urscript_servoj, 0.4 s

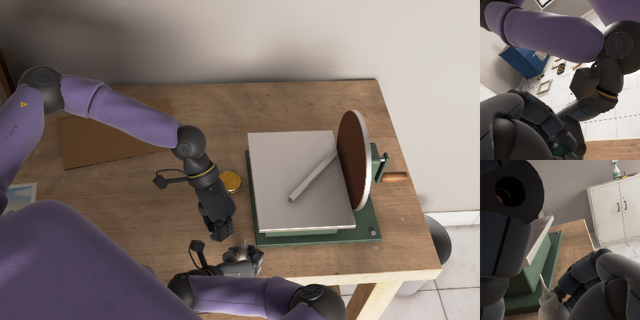R joints 86 3 -124 107 -160 103 20, 478 -16 27, 71 42 -57, 51 -86 0, 15, tips 18 21 106, 26 52 107, 7 52 107. L joints 102 30 -107 100 122 -44 -45, 437 37 114, -2 -5 -100, 14 99 -5, 3, tips 17 -30 106, 26 -48 106, 7 -48 106. Torso joints 360. Camera -9 -339 1104, 50 36 -79, 64 -76 5
servoj([1.5011, 0.0528, -2.1720, 1.8686, -2.8005, 1.7933, 0.3526]) # right
rq_move(208) # right
set_thumb([0.018, 0.021, 0.106]) # right
set_index([0.026, 0.052, 0.107]) # right
set_middle([0.007, 0.052, 0.107]) # right
servoj([1.7794, 0.5316, -1.8676, 1.7459, 2.1263, -0.7597, -0.7855]) # left
rq_move(247) # left
set_thumb([0.017, -0.030, 0.106]) # left
set_index([0.026, -0.048, 0.106]) # left
set_middle([0.007, -0.048, 0.106]) # left
set_torso([0.360])

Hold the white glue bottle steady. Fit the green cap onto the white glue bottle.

rq_move(252) # right
set_thumb([0.017, 0.034, 0.103]) # right
set_index([0.026, 0.043, 0.103]) # right
set_middle([0.007, 0.047, 0.105]) # right
servoj([1.7147, 0.3403, -1.8093, 1.4900, 2.1689, -0.8213, -0.8644]) # left
rq_move(255) # left
set_thumb([0.018, -0.043, 0.101]) # left
set_index([0.026, -0.040, 0.102]) # left
set_middle([0.007, -0.044, 0.104]) # left
